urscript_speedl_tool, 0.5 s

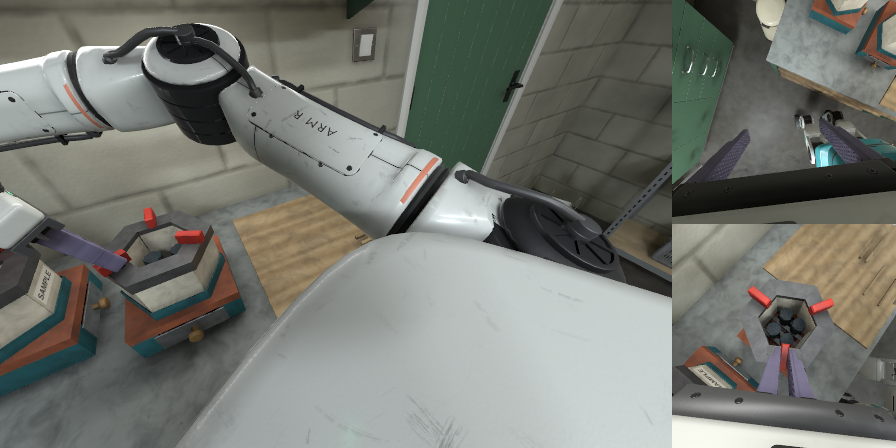R -372 324 277, 16 94 30, 88 0 -47, 13. L -391 96 -228, 0 100 0, 47 0 88, 128. Base. Head -62 41. Camera 1351, 0 66 75, 100 0 0

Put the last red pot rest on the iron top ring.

speedl(in_tool([-0.003, 0.000, 0.005, 0.00, 0.00, 0.00]), a=5) # right
rq_move(207) # right
speedl(in_tool([0.000, 0.000, 0.000, 0.00, 0.00, 0.00]), a=5) # left
rq_move(0) # left
set_base([0.000, 0.000, 0.000])
set_head([0.00, 0.00])
